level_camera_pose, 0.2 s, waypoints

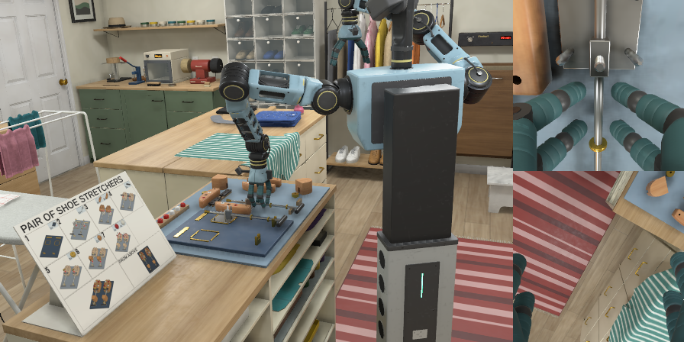R 344 230 2012, 0 100 0, -100 0 -9, 112, tips 19 -66 131, 19 66 131, -19 66 131, -19 -66 131. L -21 687 1753, 0 100 0, 39 0 92, 19, tips 19 18 131, 19 -18 131, -19 -18 131, -19 18 131. Base. Camera 1605, -2 31 95, 100 5 0
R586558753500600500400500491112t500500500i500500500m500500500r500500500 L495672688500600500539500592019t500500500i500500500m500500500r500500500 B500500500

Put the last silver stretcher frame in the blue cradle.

R586557753500600500400500491112 L495673688500600500539500592011t500496500i500505500m500505500r500495500
